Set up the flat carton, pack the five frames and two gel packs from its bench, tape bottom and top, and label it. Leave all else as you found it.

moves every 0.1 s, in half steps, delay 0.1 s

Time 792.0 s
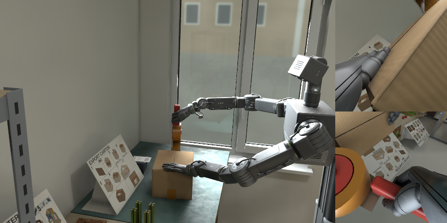C515 R512636710423539551457526414000t514530603i518545603m504532592r492525587l483530581e629605707 L516696641463588529570547447026t549413562i522380581m504371585r485378582l466397571e584645553

R494486424522500498500 Lt499500501i500503504
R494496422522500498500 Li500503503m500501501
R496504422522500498500 Li500502503
R494506422518500498500 Li500502502r500500499
R494506422516500498500 Lm500501501r500500499
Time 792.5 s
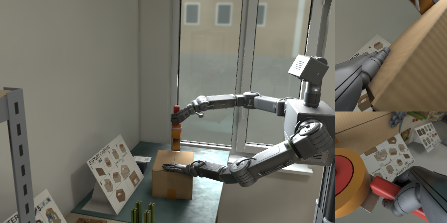C515 R511633697423529557457543421000t514530603i518544603m504531592r492525587l483530581e625604705 L516696641463588529570547447025t548413562i522380582m504371585r485378582l466397572e584645553

R494506422512500498500e470504482 Lr500500499
R494508422508500498500e470506480 Lm500501502r500500499e498496508
R494514426508502498500e468510478 Lr500500498
R494514428508502498500e466512476 Lr500500498
R494514428508502498500e468510476 Lt500500501i500501502m501500500r500499497
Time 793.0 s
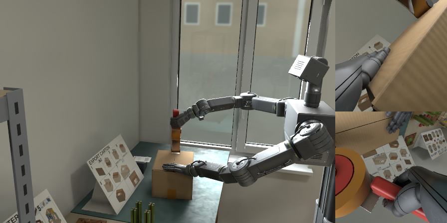C515 R510634683424523560458552426000t514530602i518544603m503531592r492525587l483530581e619605701 L516696641463588529570547446025t548413562i522380582m504371586r485378582l466397572e583644554

R494514430508500498500e466510474 L500508494m500500501r500498496
R494514434508500498500e468510474 L500498496r500498495
R494514444506500498500e474508478 L508488498t499500501i500503503m500501501r500497494
R496512458504500498500e476506480 L538484502500496500500i501502501r500497494
R498510468502500500500e484506486 L572482510500492500500i500504503r500498497
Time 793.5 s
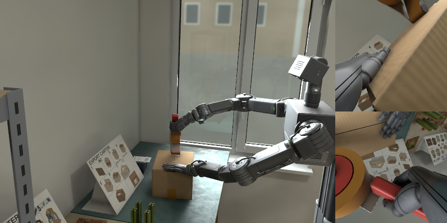C515 R509635671424519562458558431000t514530602i518544603m503531592r492525587l483530581e613606697 L517696641463588528570547447024t547413563i522381583m504372587r485377581l466397572e583644552

R502508478 L608486516500486500500i501500500m500498497r500499499
R504506482498500500500 L628494519500484500500t499500499i500498498
R502508486498500500500 L624506517500484500500i500497497
R500508482 L604514516500486500500t500500499
R498510470500500498500 L568520510500490500500
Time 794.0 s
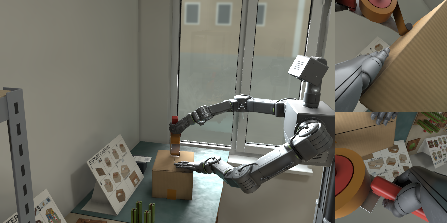C515 R509636667424517562458561432000t514530602i518544603m503531592r492525587l483530581e612606695 L537694645460588525575547453024t546413562i523380582m504373589r485376580l466397572e589652550

R496512450502500498500 L536522506t500499500e518514514
R494514424504502498500 L516518500m500499498
R492514402506502500500e450512444 Lm501500499
R492516386506500500500e446514434 Lm502503503
R491516380506500500500e442510424 L502508498t501500500m502502501
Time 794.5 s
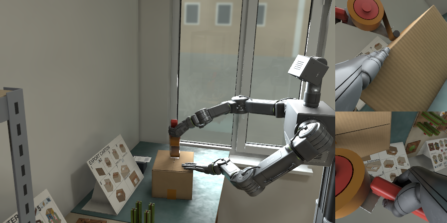C515 R507637655424514564458565436000t514530602i518544603m503531592r492525587l483530581e604607687 L543697646459588524576548456026t546412562i522378579m502370584r485376579l466396570e591654551

R491516378506500498500e444512418 Li500502503m502504503
R491516378506500498500e444512410 Lm502504503
R489514378504500498500e450512408 L502506498i500503504m502504503l500502502
R489516378504500498500e452508400 Lt499500500i501504504m503504503
R491516382504500498500e456496398 Lm503505503
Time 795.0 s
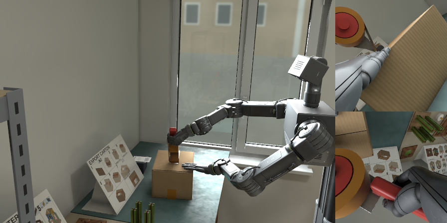C515 R505639632424510564459570441000t514530602i518544603m503531592r492525587l483530581e594608670 L543697646458588524576548456027t547413562i522378579m503369584r485376579l466396570e591654551

R494516388506500500500e464490402
R494514398504500500500e470502404 Li501504504m503503501
R494514410506500500500 Lm502502499r500501501l501503503
R496510426512500498500 Lm501502501
R498506444520500498500
